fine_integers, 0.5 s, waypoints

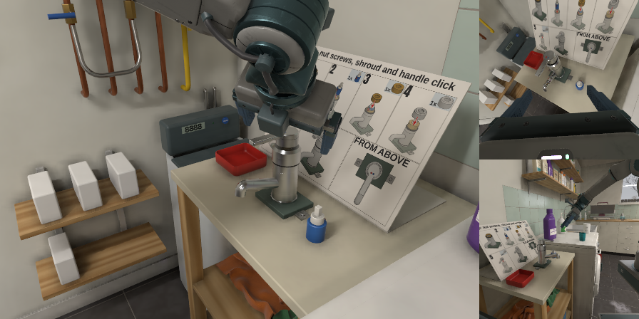R 527 -160 1017, 60 29 -75, 21 -96 -20, 110. Base. Camera 98 -405 1235, 70 54 -47, 61 -79 -1
52683,-15988,101749,-27101,-1986,-9557,11000,0,0,0

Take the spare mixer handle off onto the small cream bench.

57478,-13320,101750,-28606,983,-10275,11000,6,-1,-1
